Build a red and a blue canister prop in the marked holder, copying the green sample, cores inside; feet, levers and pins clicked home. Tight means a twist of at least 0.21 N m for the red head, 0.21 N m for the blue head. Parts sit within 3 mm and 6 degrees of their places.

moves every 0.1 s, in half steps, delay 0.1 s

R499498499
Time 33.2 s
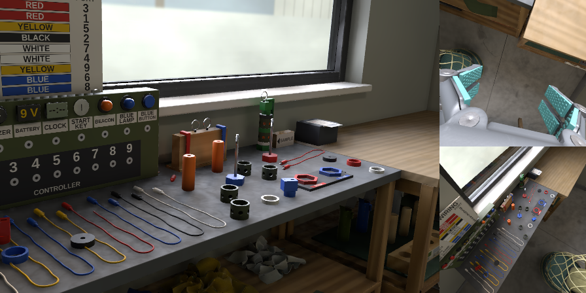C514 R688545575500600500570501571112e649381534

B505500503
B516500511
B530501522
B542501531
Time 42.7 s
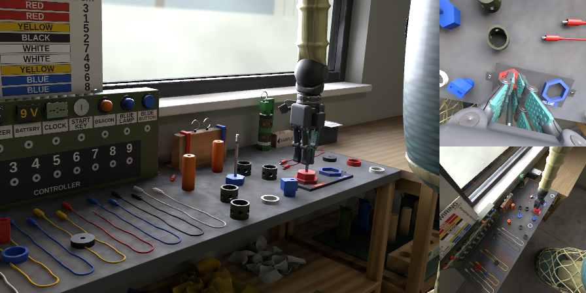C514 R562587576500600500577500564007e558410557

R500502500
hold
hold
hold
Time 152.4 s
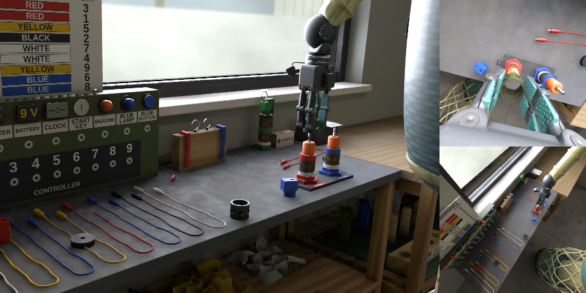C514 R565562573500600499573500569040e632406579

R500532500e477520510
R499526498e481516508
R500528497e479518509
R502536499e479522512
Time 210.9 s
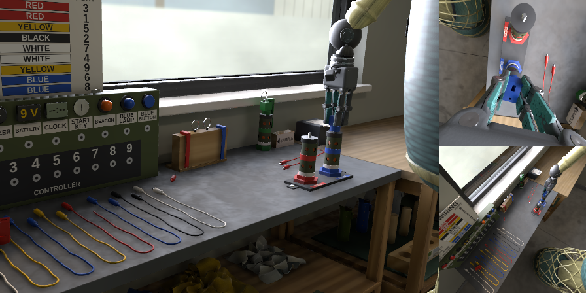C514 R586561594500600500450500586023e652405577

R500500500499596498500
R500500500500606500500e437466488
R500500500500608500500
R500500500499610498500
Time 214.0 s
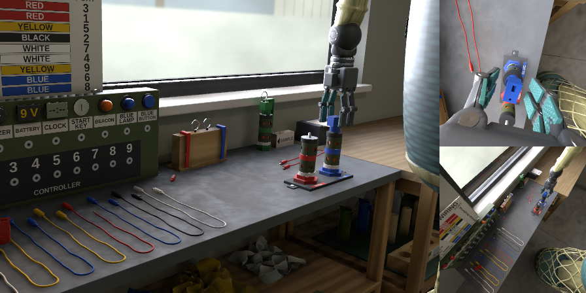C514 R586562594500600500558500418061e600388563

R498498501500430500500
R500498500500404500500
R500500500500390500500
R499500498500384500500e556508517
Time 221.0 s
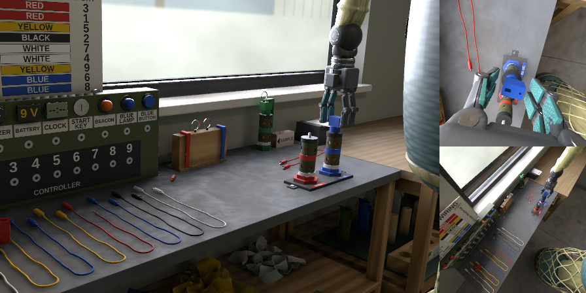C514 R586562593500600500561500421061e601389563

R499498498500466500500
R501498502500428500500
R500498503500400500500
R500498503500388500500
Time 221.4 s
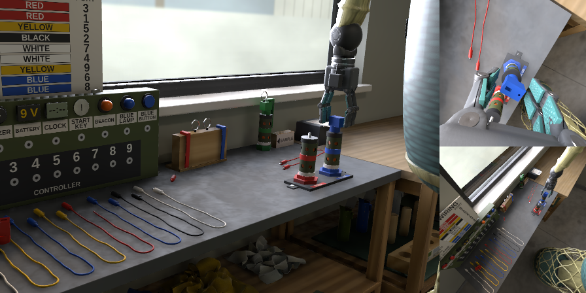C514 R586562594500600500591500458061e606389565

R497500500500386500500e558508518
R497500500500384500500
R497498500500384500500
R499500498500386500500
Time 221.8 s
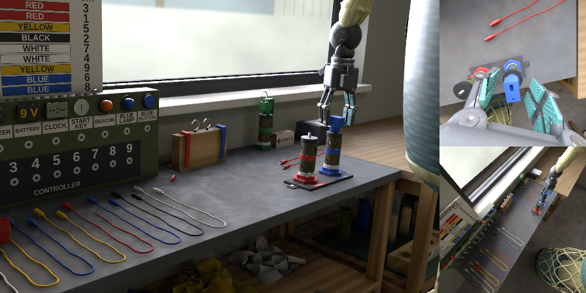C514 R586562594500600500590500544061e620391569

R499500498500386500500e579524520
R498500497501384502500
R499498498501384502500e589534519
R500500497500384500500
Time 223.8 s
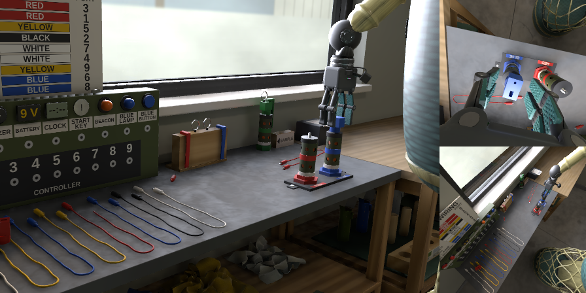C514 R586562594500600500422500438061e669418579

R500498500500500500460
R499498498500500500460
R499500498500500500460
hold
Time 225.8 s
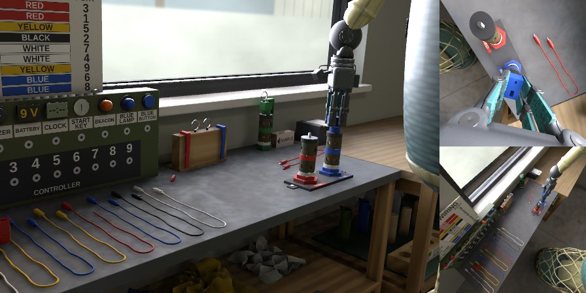C514 R586562594499600501520500598024e640398574

R500498497497608500500
R499498498499608498500e426474484
R500498497499608498500
R502498499497606500500
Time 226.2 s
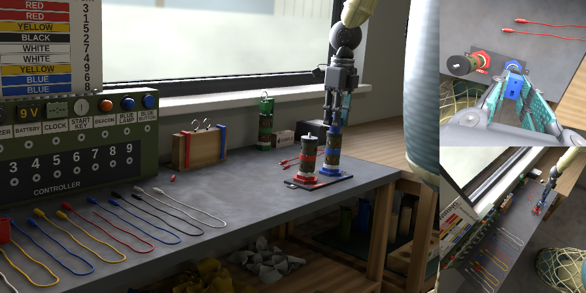C514 R586562594499600501585500552024e623392570

R500498500497606500500
R500498500499606498500
R499498498499606498500
R499498498499604498500
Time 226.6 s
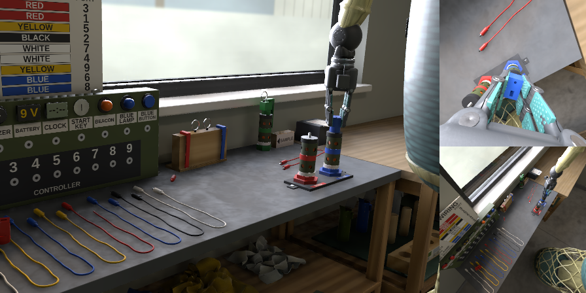C514 R586562594499600501597501474024e609389566

R500498500497598500500
R500498500497588500500e475498491
R500498500499558498500
R500498500500522500500
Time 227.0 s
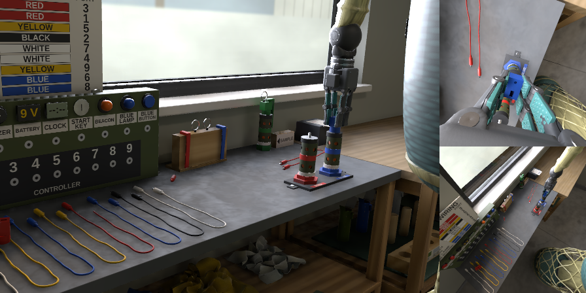C514 R586562594500600501563500423024e602389564

hold
hold
R500498500500498500537
hold
hold
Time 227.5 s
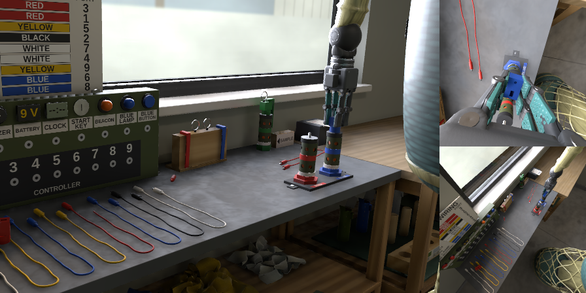C514 R586562594500600501562500421023e602389564

hold
hold
hold
hold
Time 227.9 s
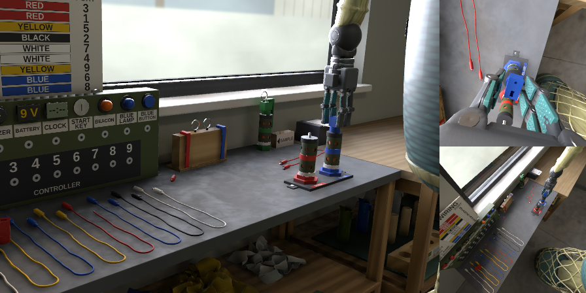C514 R586562594500600501562500422061e602389564

hold
R499498498500486500500
R499498498500448500500
R499500498500414500500
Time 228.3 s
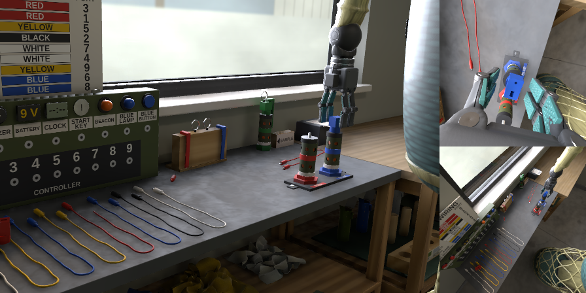C514 R586562594500600500569500428061e604389564

R500500497500396500500e549506517
R500500497499388498500
R500500500500384500500
R499500498500384500500e569514517
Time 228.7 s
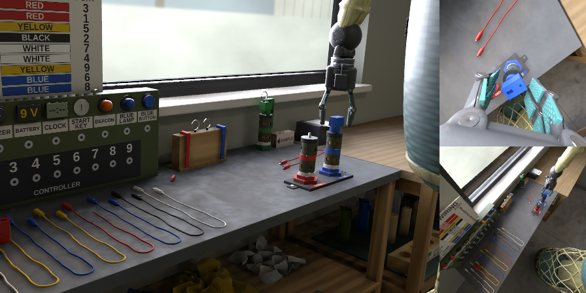C514 R586562594500600500600500500061e616390568

R499498498500384500500
R499498498500384500500e582522520
R499500498501384502500
R502500499501384502500e586534519
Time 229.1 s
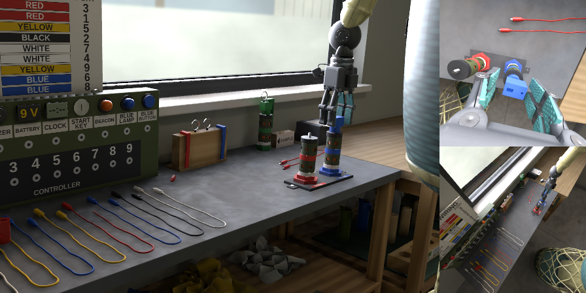C514 R586562594500600500563500578061e633395573

R500500497502386499500e583538519
R499500498502390499500
R499500498500392500500e565538512
R499500498500394500500
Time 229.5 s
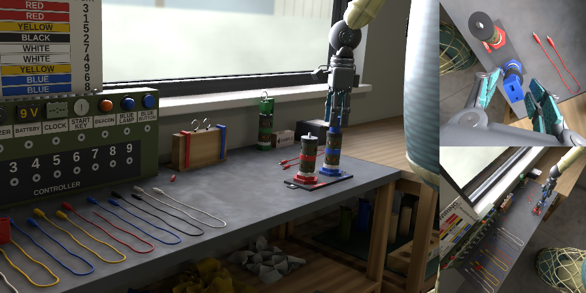C514 R586562594500600500482500598061e650404577

R500500497500394500500e552534508
R500498497501396502500e552532505
R500500497501398502500e544530504
R500500497500398500500e536528504
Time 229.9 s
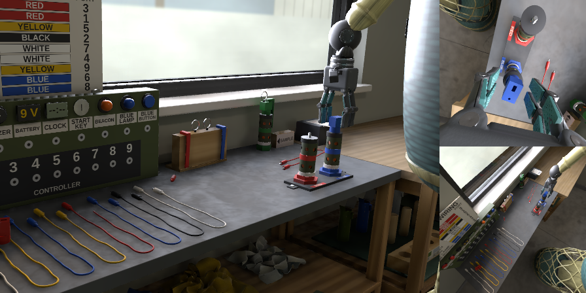C514 R586562594500600500417500556061e660411578

R502500499500398500500
R500500500500398500500e528524503
R500498500500402500500e528524503
R501498502501404502500e524522502
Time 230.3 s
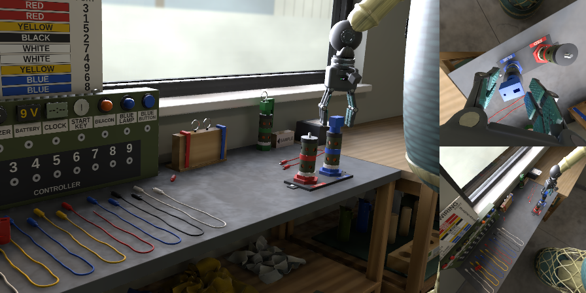C514 R586562594500600499402500481061e667416579

R501500502501416502500e518516501
R500500500502452499500
hold
hold
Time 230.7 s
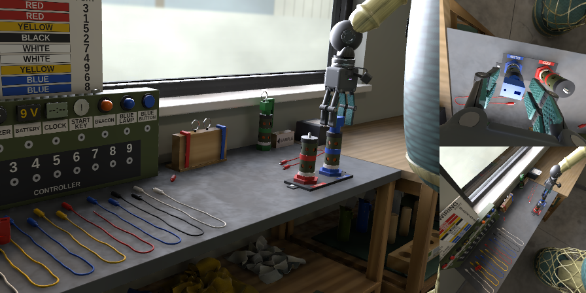C514 R586562595500600500422500438061e669418579

hold
R500498497500500500460
R500500497500500500460
R499500498500500500460
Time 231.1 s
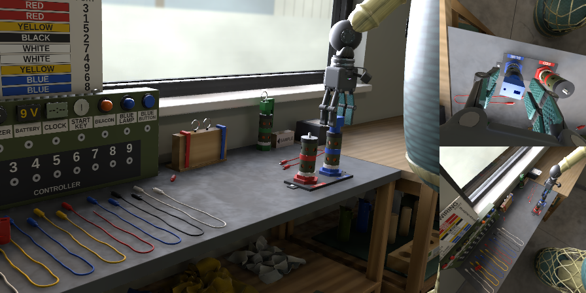C514 R586562595500600500422500438053e669418579

R499498498500500500460
R499500498500500500490
R499500498500500500490
R499500498500512500490e503504500
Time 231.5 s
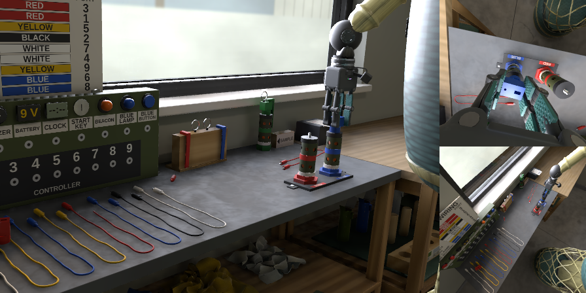C514 R587562595500600500422500438036e669418579

R498500497500544500500
R499500496500576500500e489488499
R499500496500594500500
R499500496500600500500e478478497
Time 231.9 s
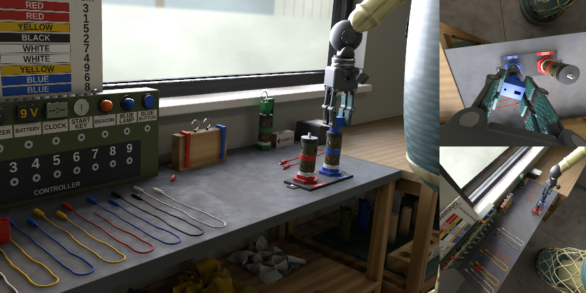C514 R587562594500600500402500483036e666415579

R499500496500602500500
R499498496500602500500e472476497
R498498497500602500500
R498498497500602500500e466474496
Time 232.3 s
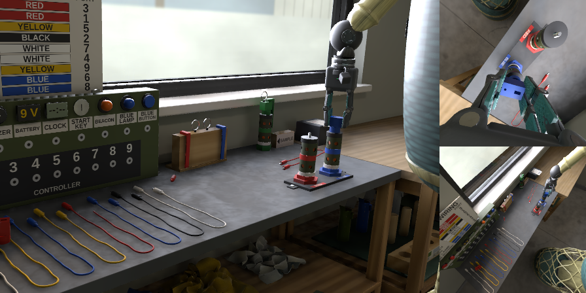C514 R586562594500600500417500556036e659410578

R498498497500604500500
R498498497500606500500e454470493
R498498497500606500500
R499498498500606500500
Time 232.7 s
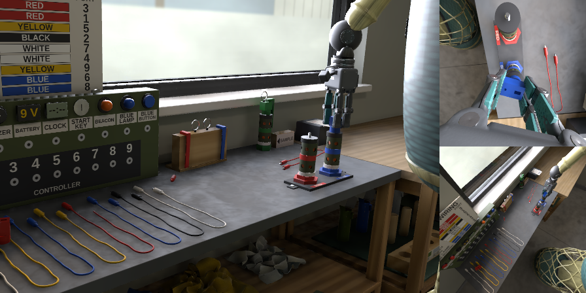C514 R586562593500600500483500599036e649403576

R499498498500606500500e436466489
R497498500499608498500
R497498500499606498500
R499498498500606500500
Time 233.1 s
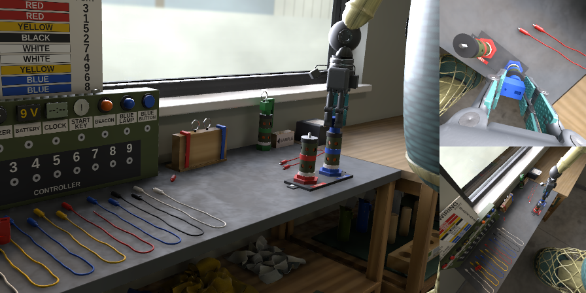C514 R585562594500600500559500580036e632396573

R500498500499606498500e434478483
R500498500497606500500
R501498502498606501500
R500498500497608500500
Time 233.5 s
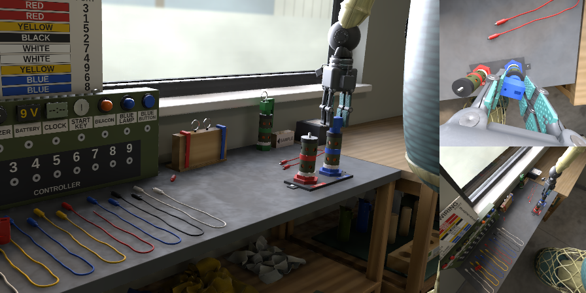C514 R585562594500600500599500512036e617391569

R500498500498606501500
R501498502500606500500
R501498502500598500500e464496490
R500498500500586500500
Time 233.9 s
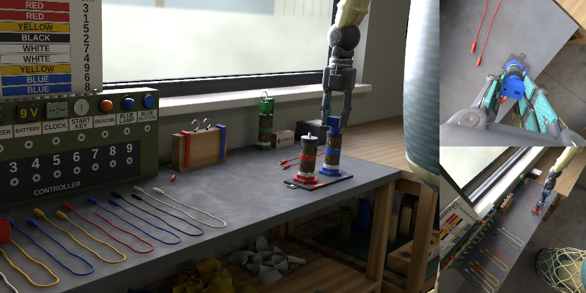C514 R585562595500600500579500438036e607390566

R500496500500554500500
R500496500500520500500
hold
hold
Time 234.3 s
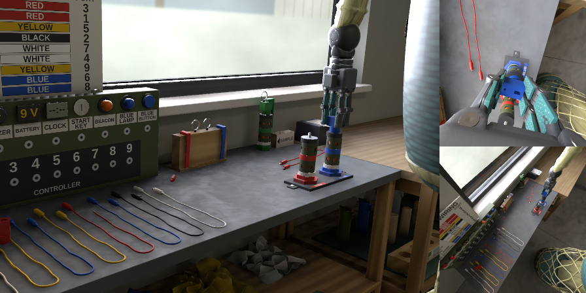C514 R585562595500600500561500421036e604389565

R499496498500498500525
hold
R499498498
hold
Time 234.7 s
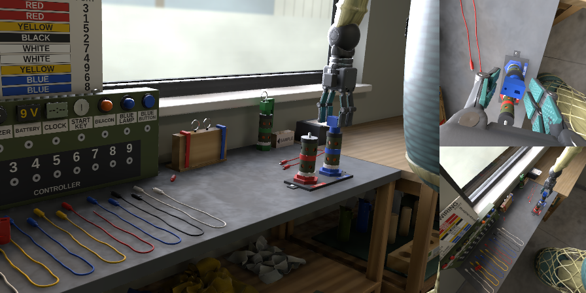C514 R585562595500600500562500421061e604389565

R499500498500482500500
R500500497500444500500
R501500494500412500500
R501500494500394500500
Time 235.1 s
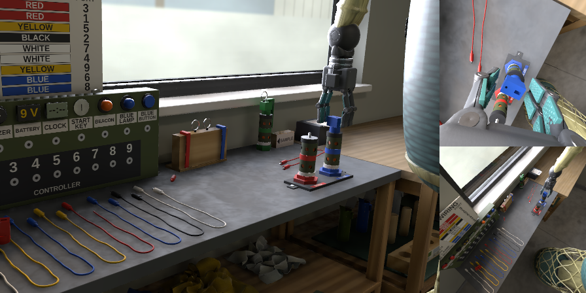C514 R585562594500600500586500450061e608390566

R502500496500386500500e561510516
R502500496500384500500
R502498499500386500500
R502498499500386500500e583522522
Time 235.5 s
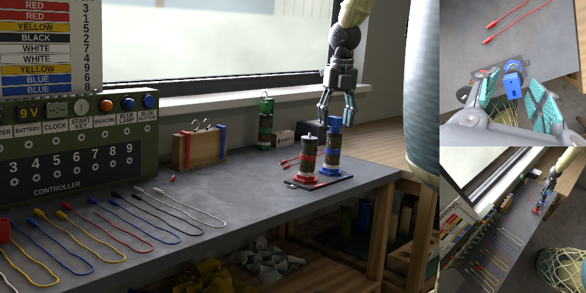C514 R586562594500600500594500535061e622392570

R500500497500386500500
R500500497500384500500e587534521
R499500498500384500500
R500500500501388502500e578538515
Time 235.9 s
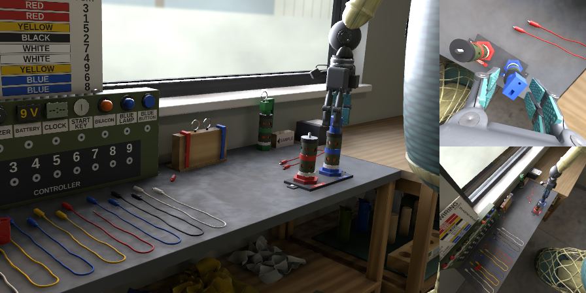C514 R586562594500600500533500594061e641399575

R499500498501390502500e571540513
R499500498500392500500e561538510
R500500497502394499500e552534508
R499498498501394502500
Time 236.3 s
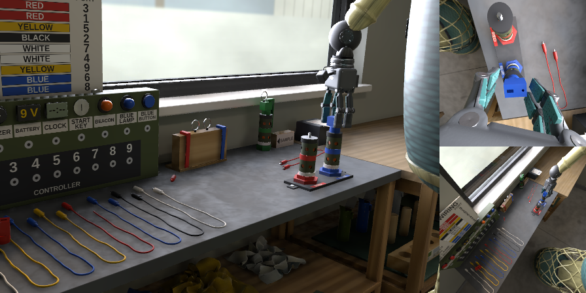C514 R586562594500600500453500588061e655408577

R498500497500394500500e541530506
R499500498500394500500
R499500498500398500500e529526505
R499498498501400502500e532524503
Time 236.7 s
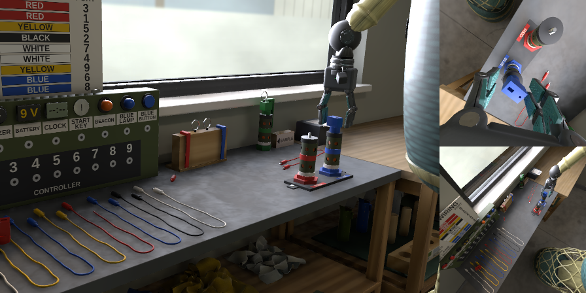C514 R586562594500600500404500528061e663414579

R499498498501398502500e530524502
R500500497500400500500
R499500498500402500500e520520502
R499500498500420500500
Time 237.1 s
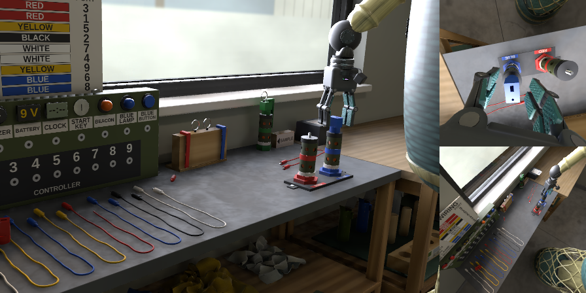C514 R586562594500600500411500454061e668418579

R500498500501458502500
hold
R500500497500498500500
hold
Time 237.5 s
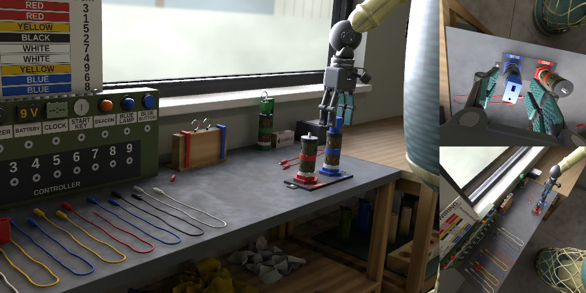C514 R586562594500600500421500438061e669419579

hold
R499498498500502500460
R499498498500502500460
R499498498502500499460
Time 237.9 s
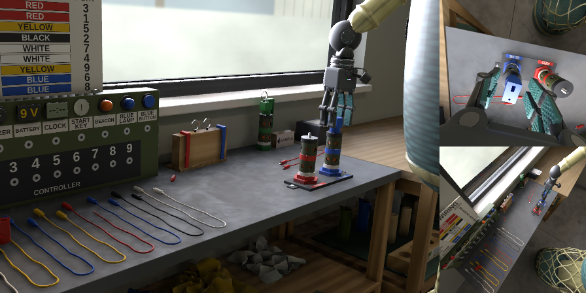C514 R586562594500600500421500439035e669419579

R499500498502500499465
R498500497500500500500e506506501
hold
R499500498500514500500
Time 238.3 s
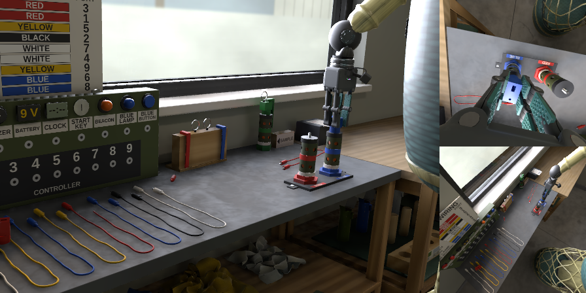C514 R586562594500600500421500439024e670419579

R499500498500550500500e490492500
R498500497500582500500e484486500
R499500498500598500500e479482499
R499500498500604500500e476480498
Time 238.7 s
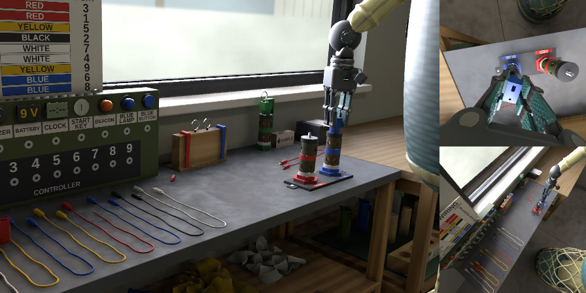C514 R586562594500600500401500487023e666416579

R499500498500604500500
R499500498500604500500e472476497
R499500498499606498500
R500500497498604501500e466474496
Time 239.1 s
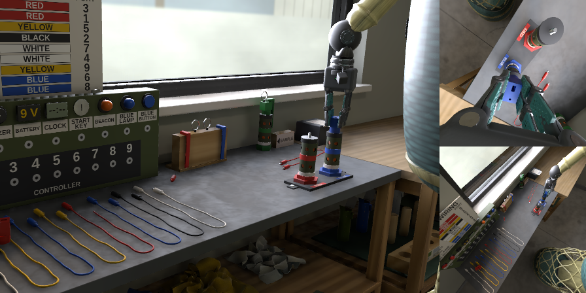C514 R586562594500600500422500562023e660411578

R500500497498602501500e466474496
R500500497497604500500e462474494
R500500497497608500500e457472493
R500498497497608500500e450470491
